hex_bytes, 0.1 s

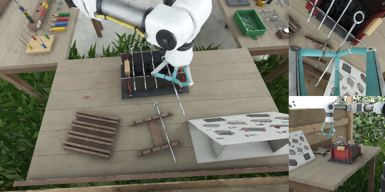R 92 503 310, 0 100 -1, 98 0 19, 1, tips 0 -8 166, 5 3 168, -5 3 167. Base. Camera 697, -4 89 45, 100 4 0

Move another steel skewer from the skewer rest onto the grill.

938815816801803831FFF800800800800800800800800800800800800
